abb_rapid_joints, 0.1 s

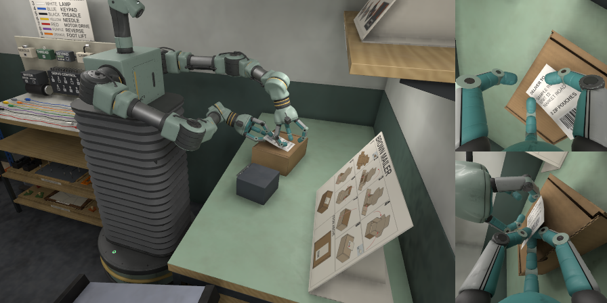R joints 69 1 -95 95 36 -122 -39, 613 73 109, 96 -7 -26, -26 9 -96, 0, tips 0 -7 147, 6 5 146, -5 5 146. L joints 93 9 -98 54 -118 79 -109, 713 47 107, 36 -9 -93, -66 -73 -19, 49, tips 0 33 133, 28 -16 133, -28 -16 133. Torso joints 308. Base. Camera 803 -1009 645, -28 82 -49, 94 33 1
T_ROB_R: MoveAbsJ [69.0,0.6,-94.9,94.9,36.3,-122.1,-38.5], vmax, fine, tool0;
T_ROB_R: g_MoveTo 0.0;
T_ROB_R: Set_thumb [0.0,-7.2,146.7];
T_ROB_R: Set_index [6.0,4.6,146.0];
T_ROB_R: Set_middle [-5.5,4.6,145.9];
T_ROB_L: MoveAbsJ [93.0,8.7,-97.9,54.1,-118.0,79.4,-108.8], vmax, fine, tool0;
T_ROB_L: g_MoveTo 49.2;
T_ROB_L: Set_thumb [0.0,32.6,133.4];
T_ROB_L: Set_index [28.2,-16.4,133.1];
T_ROB_L: Set_middle [-28.3,-16.2,132.7];
Set_torso [308.1];
Set_base [0.0,0.0,0.0];

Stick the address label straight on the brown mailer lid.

T_ROB_R: Set_thumb [0.0,2.5,142.0];
T_ROB_R: Set_index [-4.1,-1.7,139.8];
T_ROB_R: Set_middle [4.1,-2.3,139.8];
T_ROB_L: MoveAbsJ [92.6,8.8,-98.0,54.4,-118.2,79.0,-108.4], vmax, fine, tool0;
T_ROB_L: Set_thumb [0.0,32.8,133.9];
T_ROB_L: Set_index [27.7,-16.5,133.3];
T_ROB_L: Set_middle [-28.6,-16.3,132.8];
Set_base [-0.2,0.1,0.0];
